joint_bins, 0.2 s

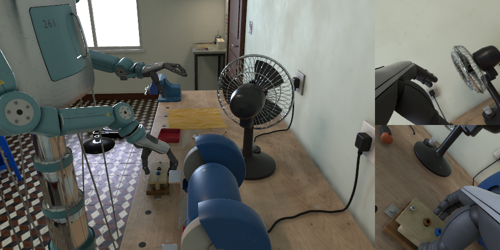R joints 18 10 -63 77 -12 -56 62, 376 -15 51, 0 0 -100, 99 16 0, 57, tips 15 10 125, 21 81 125, 4 82 125. L joints -35 23 5 113 8 7 27, 363 304 240, 72 -22 -66, -69 -10 -72, 96, tips 15 12 123, 21 -106 124, 4 -106 125. Torso joints 596. Base. Camera 616 -815 577, -16 90 -41, 99 17 -2

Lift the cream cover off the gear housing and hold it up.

128 128 128 128 128 128 128 130 128 130 128 128 126 128 128 126 128 128 128 128 128 128 128 128 255 128 128 128 128 128 128 128 128 128 128 128 128 128
